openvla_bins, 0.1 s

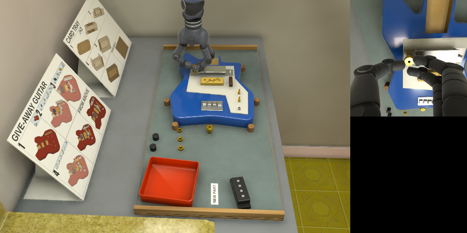R 72 -187 1440, 5 75 66, 99 7 -15, 9, tips 0 -19 159, 15 18 160, -15 7 159. Base. Camera 911, -5 -74 -67

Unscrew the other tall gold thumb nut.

129 128 127 126 99 103 0 128 128 128 128 127 128 128 128 128 128 128 128
